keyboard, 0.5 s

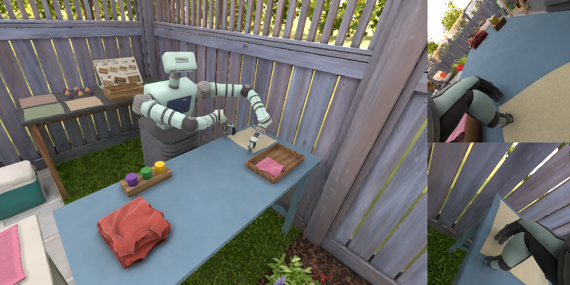R 148 754 1323, 4 100 2, 89 -5 45, 37, tips 13 15 104, 18 64 105, 3 64 105. L 285 754 1150, 0 100 0, 59 0 81, 36, tips 13 -15 105, 18 -64 105, 3 -64 105. Base. Camera 775, 2 53 85, 100 -4 0

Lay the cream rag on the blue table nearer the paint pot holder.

R> d1 f9 L> f9
